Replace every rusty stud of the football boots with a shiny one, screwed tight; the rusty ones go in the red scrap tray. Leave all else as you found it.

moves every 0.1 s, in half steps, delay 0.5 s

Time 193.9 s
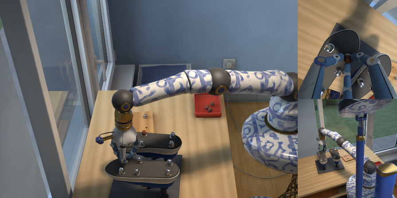C537 R461779531493600498487501599019t500482646i515509647m485508647e542719556

R500498500508380503500i485490491
R502498499508380503500
R502498499508380503500
R503498501508380503500
R503498501508382503500
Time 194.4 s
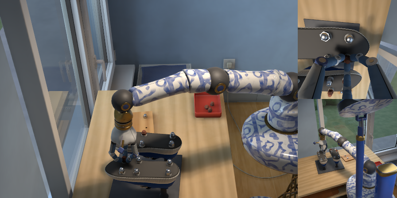C537 R460779531493600498411495544014t500485645i513508646m488507646e542719557

R502498499508382503500
R503498501509382505500
R501498502509380505500
R501498502508380503500
R501496502508382503500
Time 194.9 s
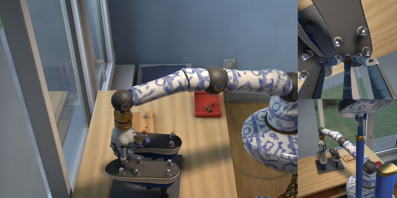C537 R460779531494600498421494439013t500486645i513508645m488507646e541719559

R503496501508382503500i487491492m517491489
R501496502509380505500
R501494502509380505500
R502494504509380505500
R502494504508388503500
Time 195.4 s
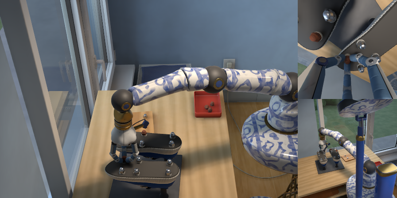C537 R460779531494600497528499404013t500485645i512508645m487507646e541720561

R501492502505432502500
R501494502503474501500t500511494i488493493
hold
hold
R499496503t500509496i491495495m512494493
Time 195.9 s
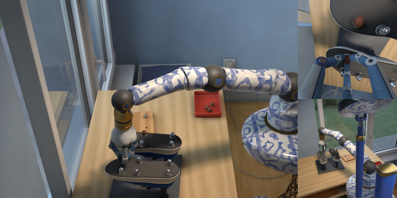C537 R460778531494600498598506480013t500485646i512507645m487506646e540720562

R499498503t500503499i497498499m504498498
Rt500499500i501500500m499500500
R499498503498508501500t500498500i501500500m499500500
R501496502496548500500t500498500i502501500m499500500
R501494502495592498500t500497500i502501500m499501500
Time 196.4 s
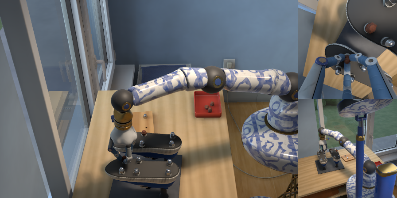C537 R460778531494600498599506492013t500485646i512507645m487507646e540721562

R500490500492614497500t500496500i503502500m497501499
R500492500492618497500t500497500m498501499
R500494500491618495500m498501499
R502498499491620495500t500499500i502501500m497502500
R500500500492618497500t500499501i503501501
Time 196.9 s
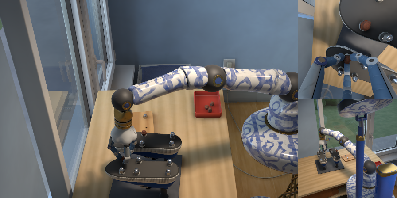C537 R460778531493600498595506468018t500482646i514508645m484508647e540720562

R500498500492616497500t500498501i503502501m498502501
R502500499492618497500
R500502500492620497500t500499500
R501500502492618497500
R500504500491618495500
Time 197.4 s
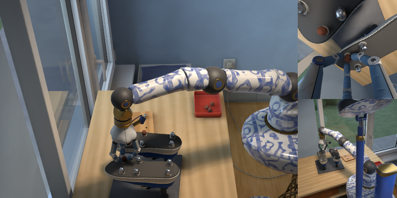C537 R460777531493600498505498400026t500479646i518510645m481510646e541720560

R500506500492618497500
R500510500492618497500t500503500i499499501m502499500
R502506499490616498500t500505500i497498501m504498500
R500504500492610497500t500505500i496498500m504497500
R500500500495570498500t500505500i495497500m504497500
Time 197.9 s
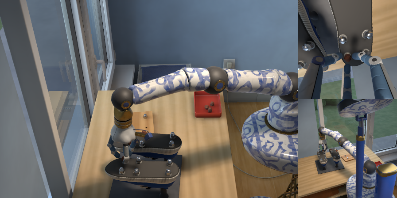C537 R460777531493600498420493441030t500477647i519511646m480512647e541719559

R500500500497526499500t500505500i495497500m505497500
Rt500502499i497498499m503499499
Rt500507497i491495496m509495496
R500500500t500511495i486492492m513493493
Rt500512494i485492491m514492492
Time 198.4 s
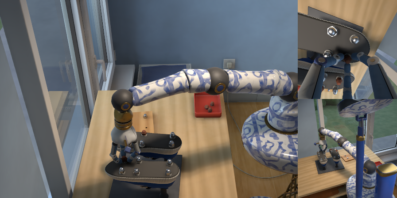C537 R460779531494600498409495541020t500483647i516509647m484509647e542720557

Rt500509496i488493493m510494494
R500500500
hold
hold
R500500500504452503500
R500500500508404503500
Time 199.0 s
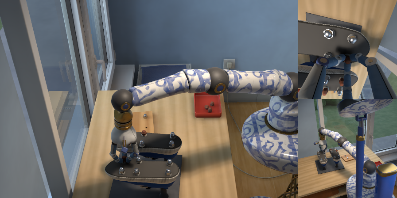C537 R460779531494600497410495543013t500486646i513508646m488507646e542719557

R501500502508384503500m512494494
R501500502508382503500t500510494i488491492m514494492
R501498502508380503500t500512494i486489491m516493491
R500498500508380503500t500512494m516492491
R500500500508382503500
R500500500509382505500
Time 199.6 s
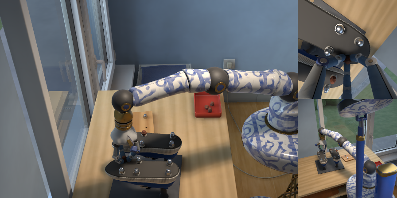C537 R460779531494600498401493488013t500486646i512508646m487506646e541719558

R500500500509382505500
R501500502508382503500
R501498502508382503500
R500498500508382503500
R500498500508380503500
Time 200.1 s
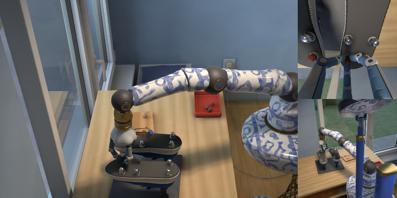C537 R460779531494600498456495410012t500486646i512508646m487507646e541720559

R501498502508382503500
R501496502509382505500
R501496502509390505500
R501496502505430502500i487489491m517493490
R500498500503474501500
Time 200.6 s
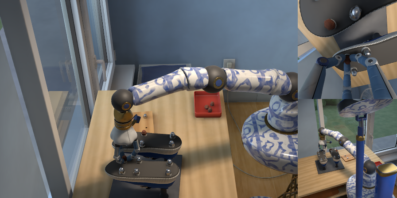C537 R460779531494600497561502420012t500486646i512508646m487506646e540720561

R500498500500496500500t500511495i489490493m514495493
Rt500508496i491492495m511496495
hold
R500498500t500509496m510495495
R503486501
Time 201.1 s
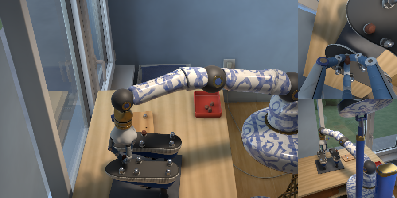C537 R460778531494600498600506493012t500486646i512507646m487506645e540720562

R505472506498504501500
R515460524497526499500
R527458545496550497500
R546472569496562497500t500510495i489492493m511494494
R560486591496566497500t500511494i487491492m512493493
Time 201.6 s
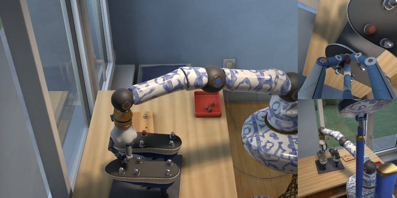C537 R460777531494600498600506494013t500486646i513507646m488507646e540720562

R570494602497566495500t500512494i485490491m514492492e563406572
R570500602497564495500t500513493i485490490m515492491
R567502601497564495500
R569500600497564495500
R570504602497564495500
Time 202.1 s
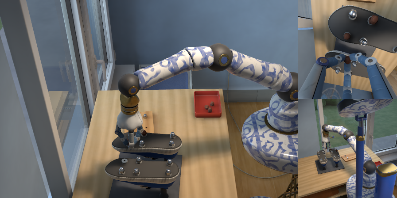C537 R468770543493600498591505458013t500486646i513507646m488507645e546704571

R568510603498564496500
R567516601498564496500
R566520599497564495500
R565522600497564495500
R565524602500564496500
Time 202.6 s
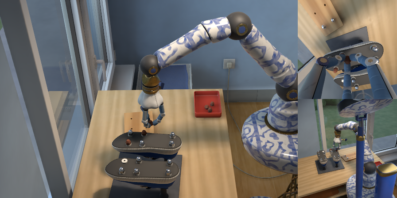C537 R487769570495600498551501414012t500486646i513507646m488507645e563683586

R567524601500564496500
R566522599498564496500
R565524600498564496500
R566524599501564497500t500509496i490493494m509494495
R566524599501566497500
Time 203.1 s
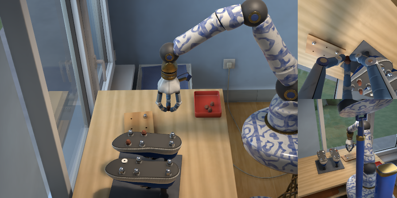C537 R505775597496600498493498400012t500486646i513507646m488507645e577674592

R566522599501564497500t500510495i488492493m511493494
R566524599500564496500t500509495i490493494m510495495
R566524599501564497500
R561522593501564497500t500511495i488492493m511494494
R554520583501564497500t500512494i487491492m513492493
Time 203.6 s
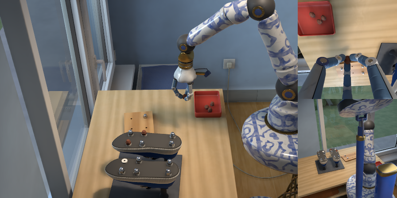C537 R525782626497600499432498426013t500486646i513507646m487507645e585671598

R543524564501566497500t500510495i488492493m511493494
R530524546502560499500t500509496i490493495m510494495
R516516525502540499500t500510495i489492494
R508508512502518499500t500509496i490493495m510495495
R502504504i490493494
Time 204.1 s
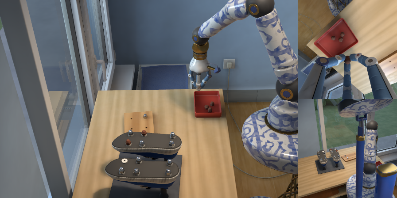C537 R540787648499600499404499472013t500486646i513507646m487507646e585673604

hold
R500500500
hold
R500504500
R500522500
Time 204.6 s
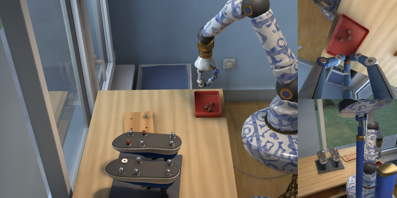C537 R546792657500600500400500509013t500486646i513507646m487507646e582675609

R497546499
R496568500
R497576499t500510495i489492494m511494494
R500572500t500511494i488491492m512493493
R499562498t500509495i490493494m510494494
R497546499t500503499i497498499m503498499
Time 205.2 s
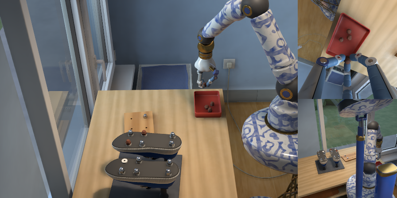C537 R546794657500600500400500509013t500486646i513507646m487507646e581676610

R500530500t500499500i501500500m499501500
R500514500t500498500i501501500m499501500
Rt500498500i502501500m498501500
R500500500t500498500i502501500m498501500
Rt500495500i505503500m495503500
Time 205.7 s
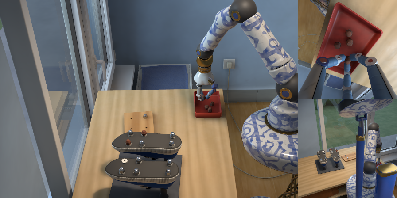C537 R545812657500600500400500508013t500486646i513507646m487507646e573684617

Rt500495500
Rt500496500
hold
Rm499501500
Rt500499500
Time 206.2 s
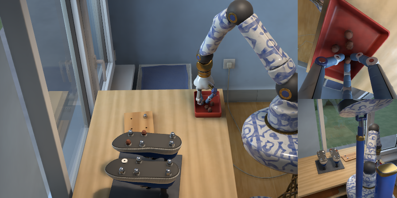C537 R545816657500600500400500509018t500483646i515509646m485508646e571687619

hold
hold
R500480500
R497458499500496500500
R486440489500470500500
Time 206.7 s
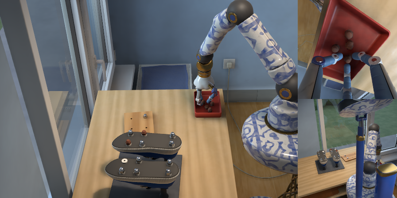C537 R545816657500600500400500509028t500478646i519511646m481511646e571687619

R470434479500442500500
R441448459499430498500e504482467
R417470440499428498500
R403482429500428500500
R403486429498428501500
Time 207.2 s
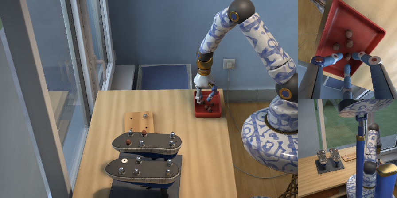C537 R544811657500600500400500505029t500477646i520511646m480511646e575683616

R403486430498428501500
R403488429500428500500
R403488429501428502500
R403486429499428503500
R403486430498428501500
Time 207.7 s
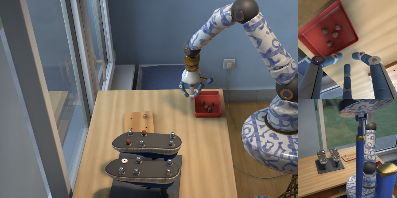C537 R528801645500600500414500449029t500477646i520511646m480511646e573681610

R403488429500428500500
R403488430501428502500
R403486430499428503500
R403488430499428503500
R407496433499428503500
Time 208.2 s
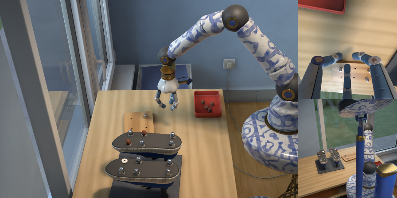C537 R499796624500600500472500404029t500477646i520511646m480511646e561689606

R423522443501428502500
R446548459501428502500
R470558479499428503500
R489552494499432503500
R498534501499456503500
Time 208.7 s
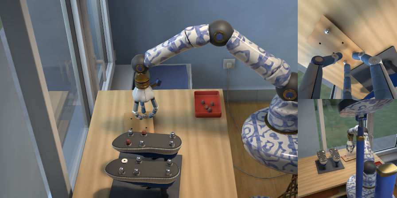C537 R473793606501600500538500408029t500477646i520511646m480511646e547705602

R500514500501480502500
R500504500
R500502500
hold
R501500502
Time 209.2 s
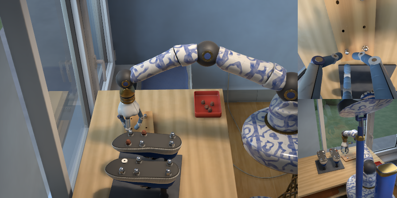C537 R462805598501600500586499449029t500477646i520511646m480511646e540719601

hold
hold
hold
R502516499
R501532497
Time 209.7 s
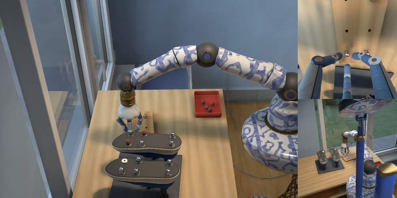C537 R462806598500600500588500453029t500477646i520511646m480511646e539719601

R499534498
R500528500t500502500i498499500m501499500
R502520499t500504500i496498500m503498500
R500514500498500501500
Rt500504500i496498500m503498500
Rt500504500i496498500m503498500
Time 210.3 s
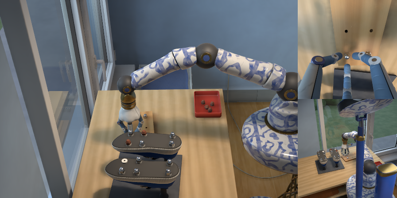C537 R462811598500600500588500453029t500477646i520511646m480511646e539721601

Rt500504500i496498500m503498500
Rt500503500m504499500
Rt500502499i497498498m503499499
Rt500506497i491494495m508495496
R500498500t500511495i485491492m514492492
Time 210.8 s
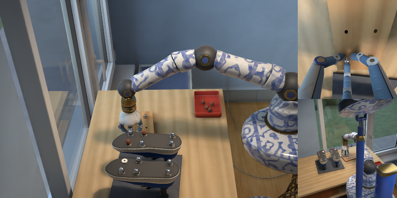C537 R462815598500600500588500453021t500482646i515509647m483509646e538723601

R500490500t500511494i485491491m515491491
R500480500500498500500t500509495i489494493m512494493
R500462500500494500500t500507497i491495495m509495495
R500442500501490502500
R501420497499488503500
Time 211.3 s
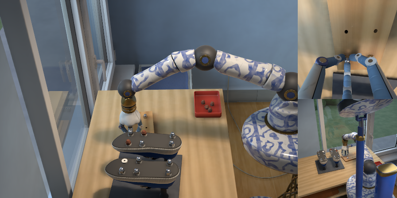C537 R462815598500600500588500453013t500485646i512507646m486508646e538723601

R501404493498488501500
R500398476500486500500
R499398454501486502500t500508496i490494494m511494494
R499402436499488503500t500510495i488493493m512493493
R500410425498488501500t500511494i487492492m514492492
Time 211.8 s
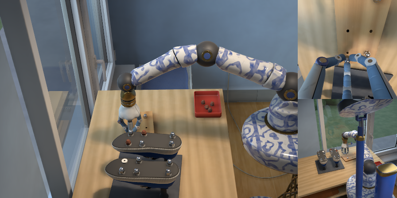C537 R462804598499600500590501457013t500485646i511507645m486507646e540719601

R499432412500486500500
R498452397500486500500
R498474388499488503500t500510495
R499490385499488503500
R499498385499488503500
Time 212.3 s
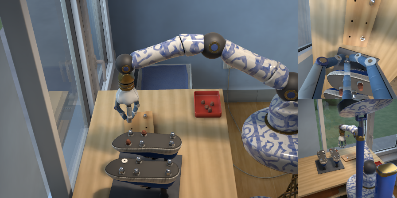C537 R462778587497600499595503468012t500486646i511507645m487507645e544707597

R497500384499488503500
R498500393499488503500
R498500406501486502500
R499504428501486502500
R500508447499488503500
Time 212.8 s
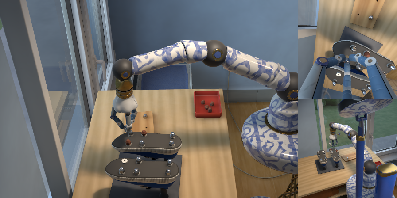C537 R462769559496600499598504480012t500486645i511507645m487507645e543707582

R501504469497492504500
R500502487
R498500496
hold
hold
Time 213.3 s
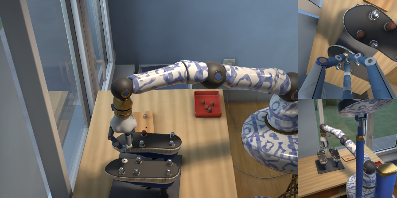C537 R461770533494600498600506493012t500486645i511507645m487507645e540719563

hold
hold
hold
R500516500
R499532498
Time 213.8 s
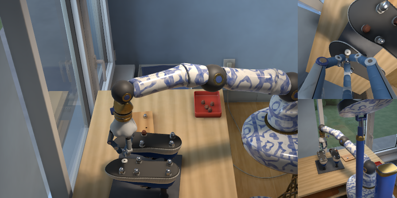C537 R461770531493600497600507494012t500486645i511507645m487507645e540719562

R499536498502500499500
R500528500
R500518500
R500510500
R502508499
R502506499i488494493m514492492
hold
